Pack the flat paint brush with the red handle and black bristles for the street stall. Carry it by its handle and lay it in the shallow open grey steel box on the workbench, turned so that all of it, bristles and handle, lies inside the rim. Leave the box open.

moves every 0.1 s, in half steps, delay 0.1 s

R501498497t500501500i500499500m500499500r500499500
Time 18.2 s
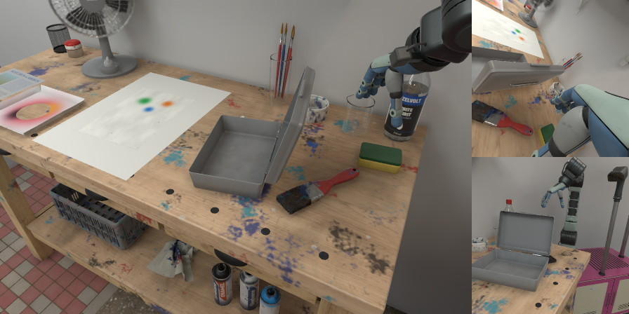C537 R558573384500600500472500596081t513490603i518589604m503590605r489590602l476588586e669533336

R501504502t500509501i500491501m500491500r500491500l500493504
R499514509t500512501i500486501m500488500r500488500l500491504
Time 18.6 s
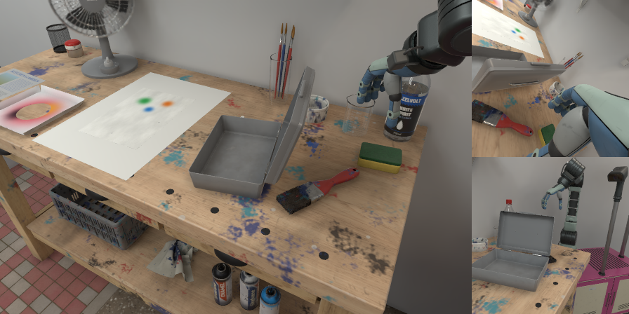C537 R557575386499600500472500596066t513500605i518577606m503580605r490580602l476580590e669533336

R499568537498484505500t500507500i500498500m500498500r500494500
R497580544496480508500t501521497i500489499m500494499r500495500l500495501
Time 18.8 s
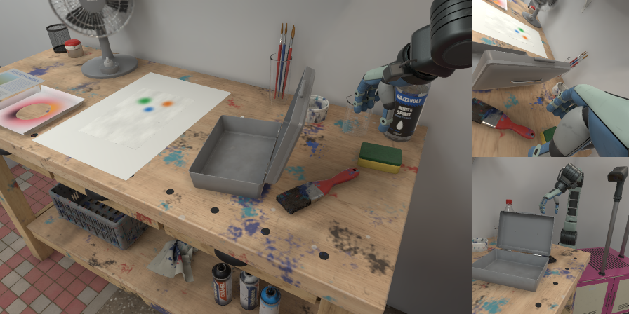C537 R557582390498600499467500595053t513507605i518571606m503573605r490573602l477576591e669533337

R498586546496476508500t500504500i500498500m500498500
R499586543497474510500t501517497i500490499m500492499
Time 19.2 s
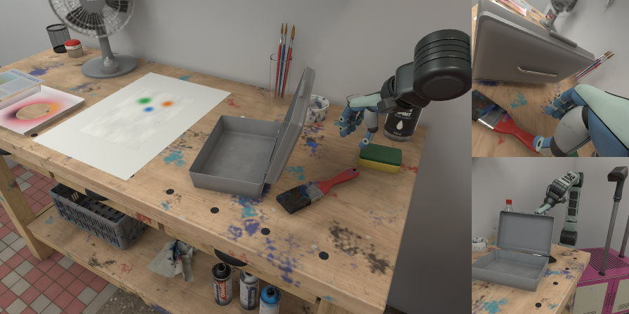C537 R556604401492600496449500586033t513521604i518564605m503567605r490570602l477572592e668533338

R500574528498486505500
R499562520499492503500
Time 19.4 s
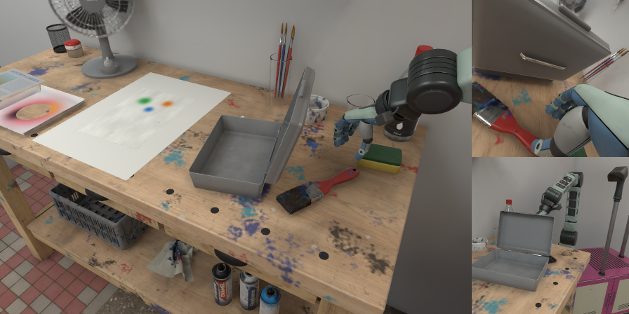C537 R556612404490599494444500583046t513510605i518569605m503569605r490570602l477572592e665533340

R500546511
R501532504
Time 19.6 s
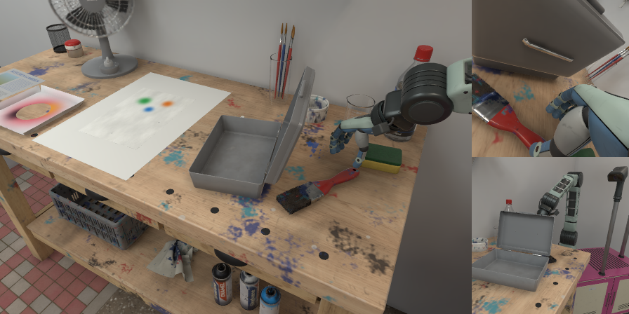C537 R556617406490599493443500582047t513509605i518569605m503569605r490570602l477572592e664533341

R500514500
hold
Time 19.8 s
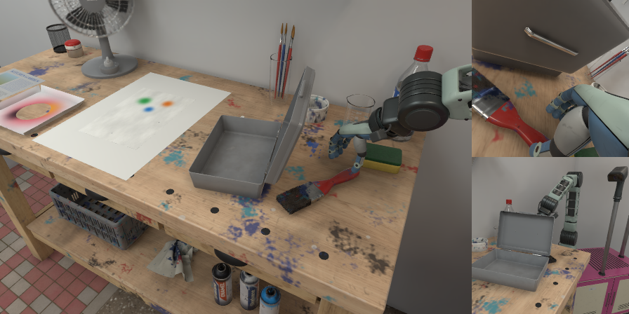C537 R556620406490599493443500582048t513509605i518569605m503569605r490570602l477572592e662533342

R501500497
R501498497
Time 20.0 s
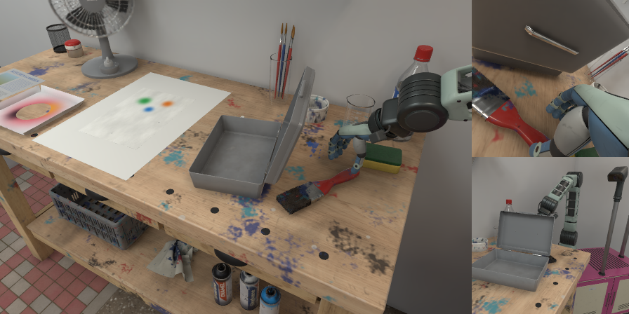C537 R556620406490599494443500582048t513509605i518569605m503569605r490570602l477572592e662533342

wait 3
R501496497
hold
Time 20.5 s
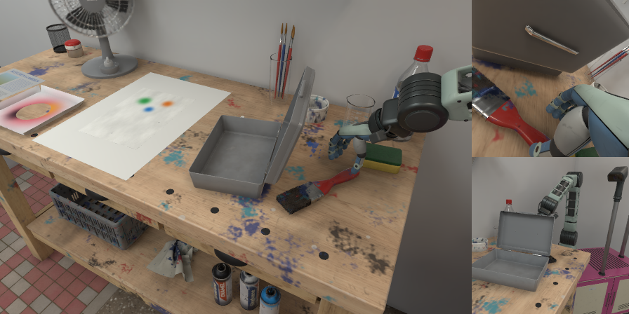C537 R556620406490599494443500582048t513509605i518569605m503569605r490570602l477572592e662533342

hold
R499500498
R501506497
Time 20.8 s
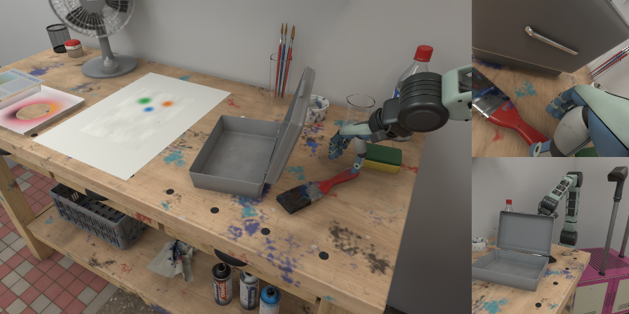C537 R556620406490599494443500582048t513509605i518569605m503569605r490570602l477572592e662533342

R502514499
R502524499
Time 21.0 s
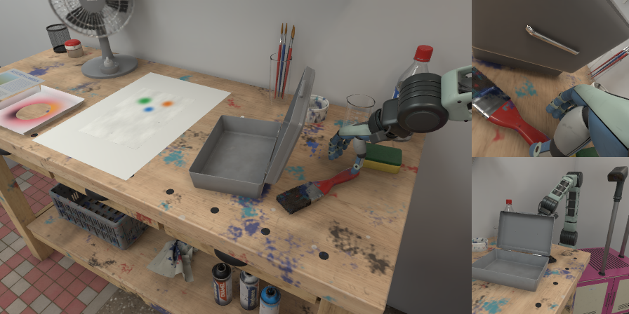C537 R556621406490599493443500582048t513509605i518569605m503569605r490570602l477572592e661533342

R502530499
R502528499
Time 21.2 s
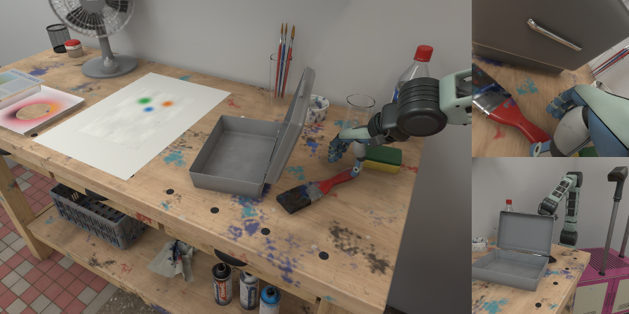C537 R556624406490599494443500582048t513509605i518569605m503569605r490570602l477572592e660533343

R500522500
R499516498
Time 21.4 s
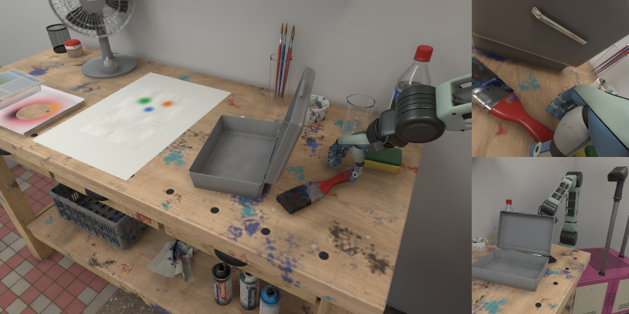C537 R556627406490599494443500582048t513509605i518569605m503569605r490570602l477572592e658533343

R501510497
hold
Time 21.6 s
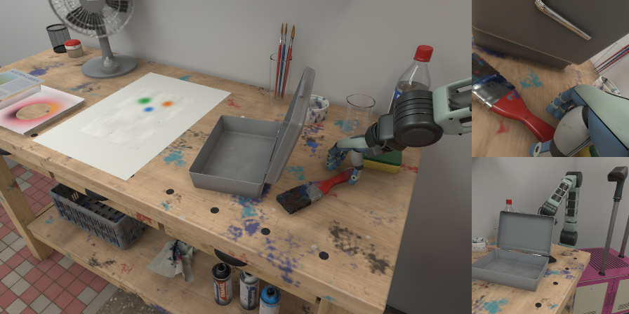C537 R556629406490599493443500582048t513509605i518569605m503569605r490570602l477572592e658533344

R502500499
hold
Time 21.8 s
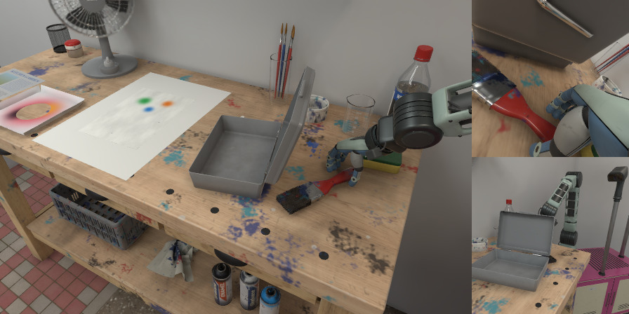C537 R556629406490599494443500582048t513509605i518569605m503569605r490570602l477572592e658533344

hold
R499502498t500505500i500496500m500496500r500496500l500496500
R499504498t500512500i500488500m500488500r500488500l500488500
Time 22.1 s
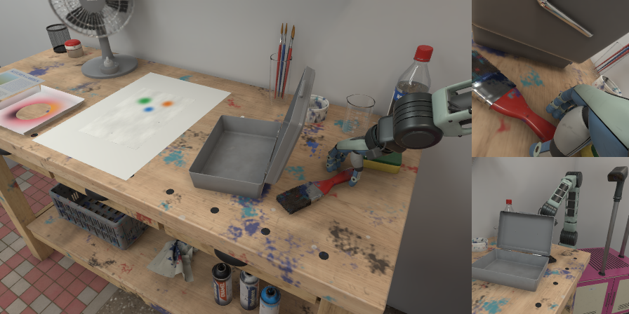C537 R556630406490599494443500582046t513510605i518569605m503568605r490569602l477571592e658533344

Rt500512500i500488500r500488500l500489500
R502500499t500511500i500488500m500488500r500488500l500490500
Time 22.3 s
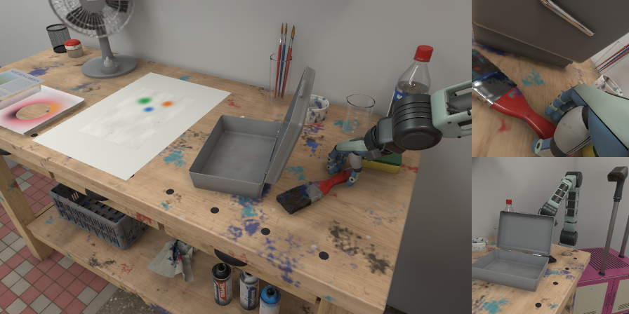C537 R556630406490599494443500582032t513517605i518562606m503562605r490562602l477564592e657533344

Rt500509500i500494500m500496500r500494500l500495500
Rt500501499i500499500m500501500r500499500l500494500
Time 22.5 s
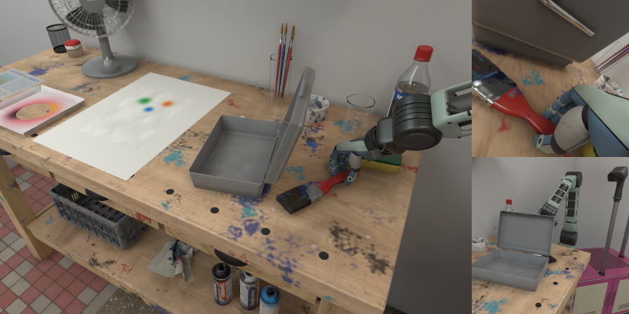C537 R556630406490599494443500582024t513520605i518556606m503557605r489557603l477558592e657533344

Rt500510497i500496498m500500499r500498499
Rt501517494i500492497m500496498r500497499
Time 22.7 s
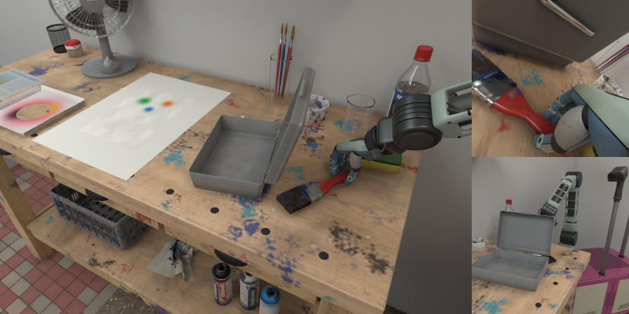C537 R556630406490599494443500582024t513520605i518556606m503558605r489557603l477554592e657533344

Rt501522493i499489497m500494498r500496499
R500498496i499489497
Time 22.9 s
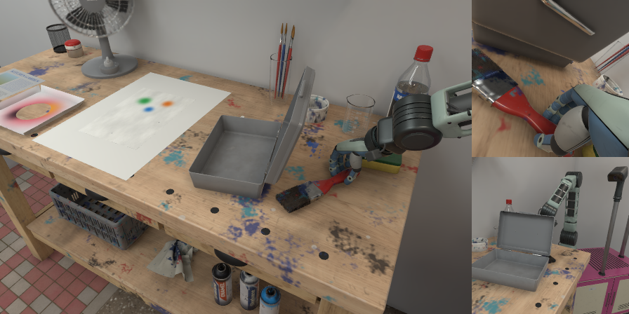C537 R556630406490599494443500582022t514522604i518556605m503557605r489557603l477554592e657533344

R506494487i499488497l500499500
R513488476
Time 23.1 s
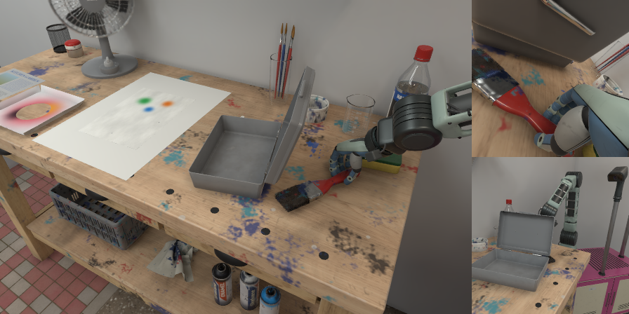C537 R557630405490599493443500582022t514522604i517556605m503557605r489556603l477553592e658533343

R520478456r501496499
R524470438498502501500i500488496
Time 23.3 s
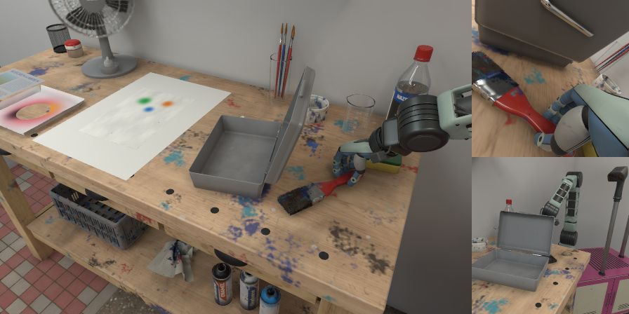C537 R558629403490599494443500582022t514522604i517556606m503557605r489556602l477553592e660533343

R512458423497508499500
R493450417497516499500
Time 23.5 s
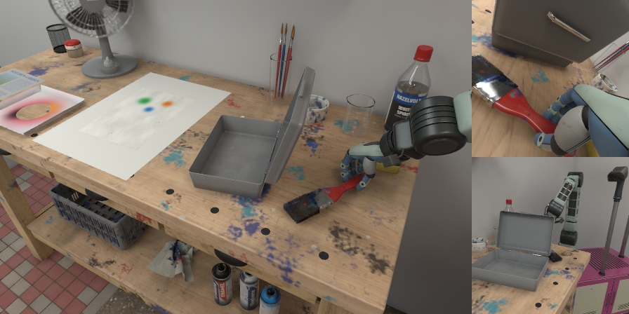C537 R560624393490599493445501584022t514522604i517556605m503557605r490556602l477553592e668533338

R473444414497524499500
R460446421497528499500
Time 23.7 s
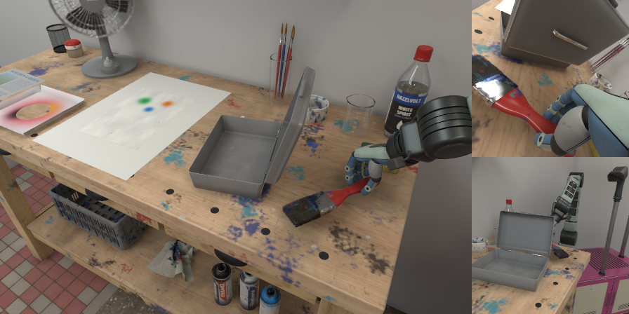C537 R559620386490599493450501587022t514522604i517556605m503557605r490556602l477553592e670533337

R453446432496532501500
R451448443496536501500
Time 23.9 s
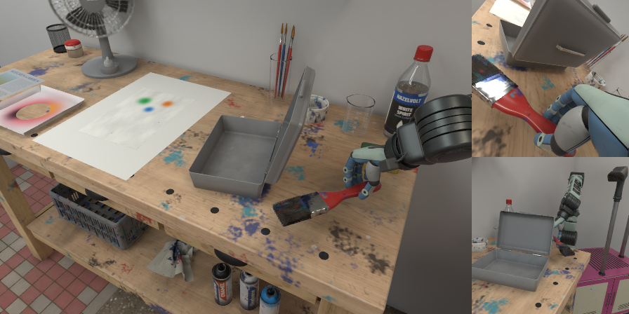C537 R552612376488599493464503593022t514522604i517556605m503557605r490556602l477553592e667533336

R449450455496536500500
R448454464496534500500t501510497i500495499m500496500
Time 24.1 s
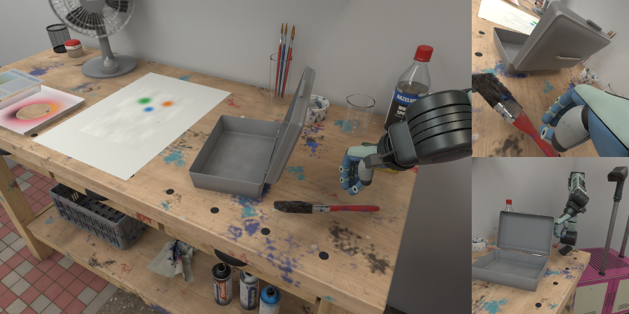C537 R547607371487599493477504597000t514538600i517547602m503552603r490553602l477553592e662533338

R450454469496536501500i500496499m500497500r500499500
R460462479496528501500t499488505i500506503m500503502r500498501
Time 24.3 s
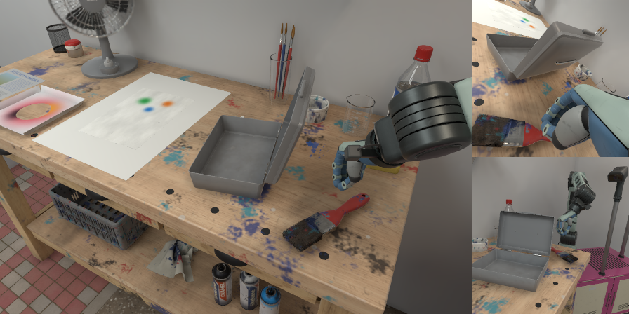C537 R542603368486599493487505599000t514539600i517547603m503551604r490553602l477553592e658533339

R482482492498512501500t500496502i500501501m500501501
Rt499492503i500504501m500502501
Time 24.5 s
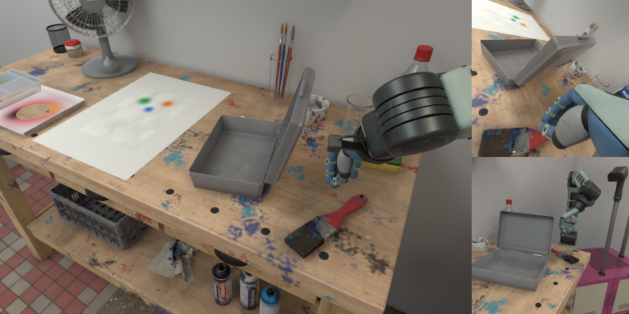C537 R539600366485599493497507600006t513533603i517550605m503552605r490551603l477553592e652534340

Rt499495502i500501501m500498501
R503500501t499488502i500508501m500505501r500507500l500507500
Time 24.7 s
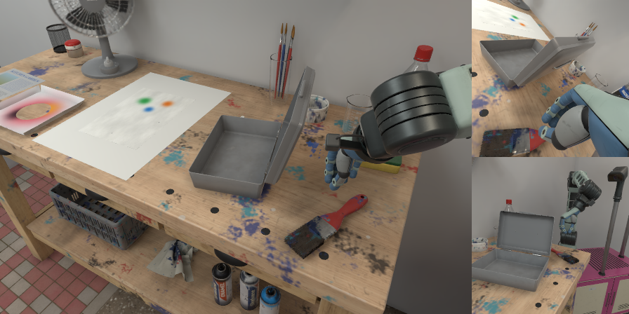C537 R539600366485599493496507600009t513530604i517551605m503552605r490551603l477553592e652534340

R508508505500498500500t500482501i500515500m500514500r500514500l499514500
R516516513500492500500t500482500i500517500m500517500r500517500l499515500
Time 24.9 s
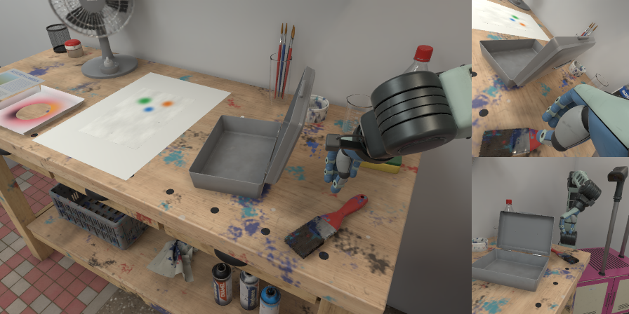C537 R539601367485599493496507600024t512521605i517558606m503558606r490558603l476560592e653534340

R523526521502482499500r500512499l501512499
R526532524502476499500
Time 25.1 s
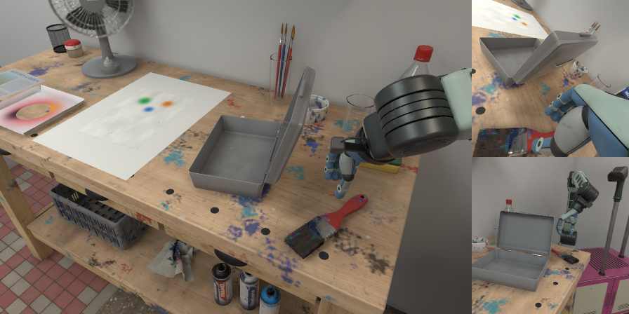C537 R542604369486599492489506599044t512511605i517568606m503568606r490568602l476569592e655533340

R526532524502470499500l501503500
R526532524504466500500
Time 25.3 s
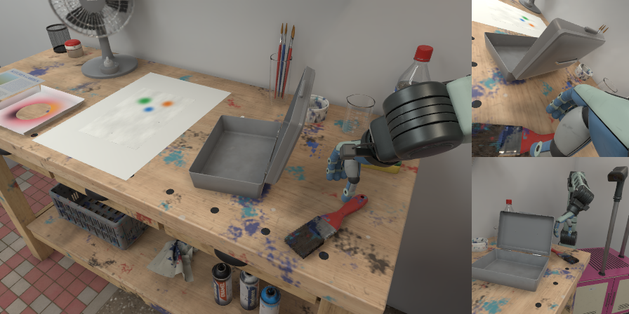C537 R544607372488599492478506597047t512510605i517569606m503569606r490569602l477572592e659533339

R525532521504466500500
R522532520504466500500
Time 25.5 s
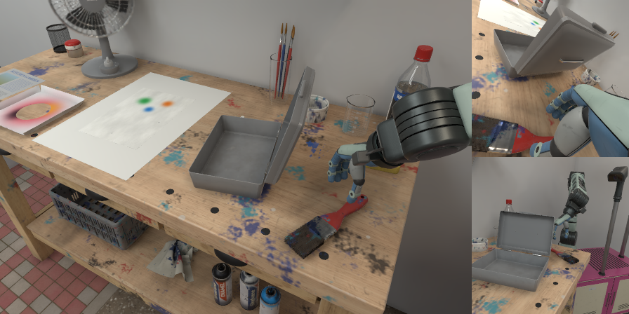C537 R547610374488599492469504595048t512509605i517569606m503569606r490570602l477572592e661533338

R520532520503466501500
R520532518503466501500
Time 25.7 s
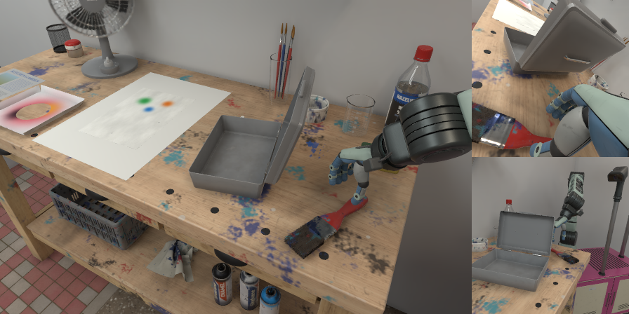C537 R549615377489599492454502589048t512509605i517570606m503569606r490570602l477572592e665533337

R519532516503470501500
R518534515503474501500
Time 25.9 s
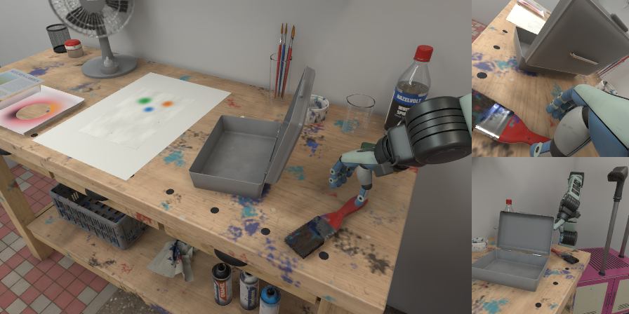C537 R551619379490599492443501582048t512509605i517570606m503569606r490570602l477572592e666533337

R516534513502478499500
R513534512502482499500
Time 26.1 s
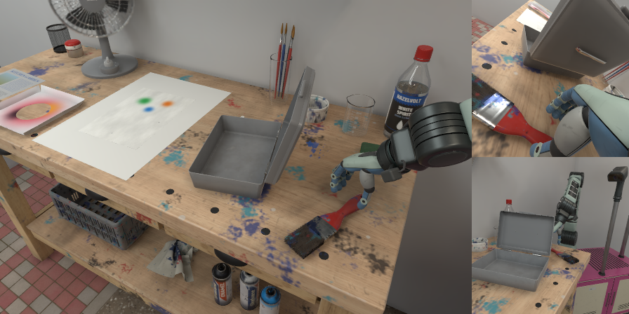C537 R553622380491599492438501578048t512509605i517570606m503569606r490570602l477572592e667533337

R510534509501488502500
R508534505500494500500
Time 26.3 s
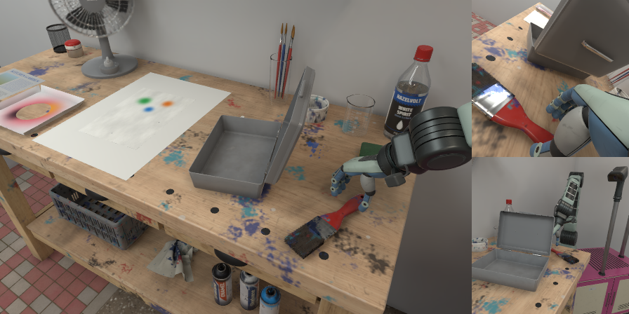C537 R554627382491599492432500574048t512509605i517570606m503569606r490570602l477572592e666533338

R504524500
R502516499
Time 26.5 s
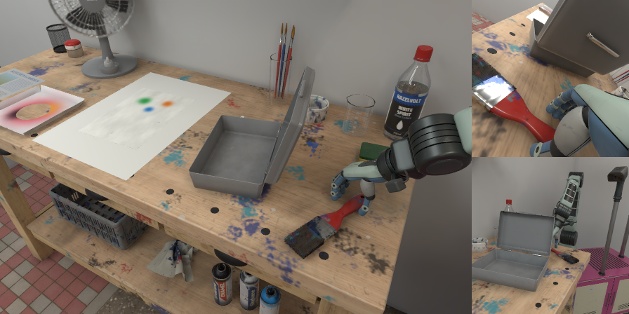C537 R555629382492599491432501573048t512509605i517570606m503569606r490570602l477572592e665533338

hold
hold
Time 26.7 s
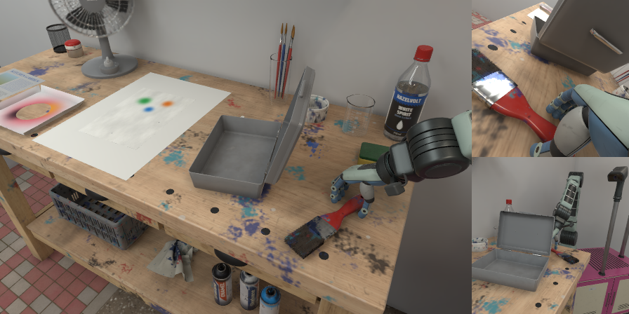C537 R555631383491599492432500573048t512509605i517570606m503569605r490570602l477572592e664533339

R501502497t500502500i500499500m500498500r500498500l500499500
Rt500511500i500491500m500490500r500490500l500491500
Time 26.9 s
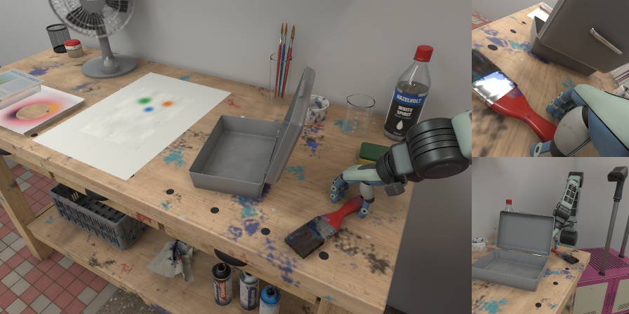C537 R555631383491599492432500573048t512509605i517569606m503569605r490570602l477572592e664533339

R501502497500500500500t500512500i500489500m500488500r500488500l500489500
Rt500511500i500488500m500488500r500488500l500490500
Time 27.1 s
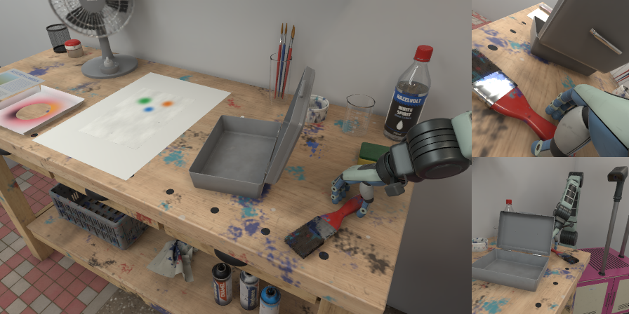C537 R555631382491599492432500573032t512517605i517562606m503562605r490561602l477564592e664533339

Rt500511500i500490500m500488500r500490500l500489500
Rt501504499i500497499m500500499r500499500l500495500
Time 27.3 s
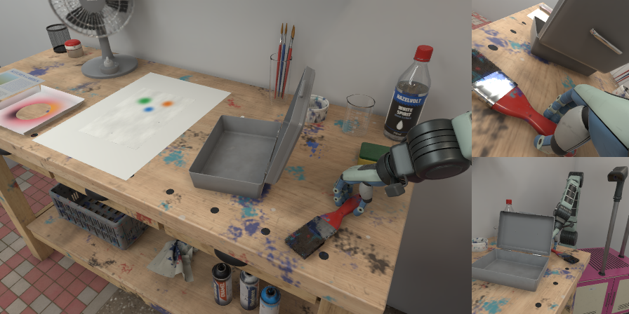C537 R555631382491599492432500573024t512520605i517556606m503557605r490556602l477558592e664533339

Rt501513496i500495498m500500499r500498499
Rt502521492i500492496m500499498r500497499
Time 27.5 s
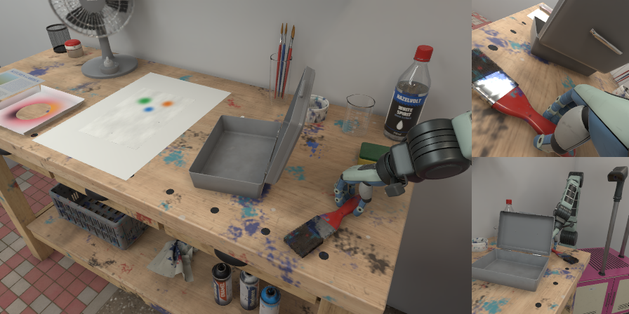C537 R555631382491599492432500573023t513521605i517556605m503557604r490557602l477556592e664533339

R500500500t501519493m500497499r500497499
Rt501519494i500488497m500494499l500497500
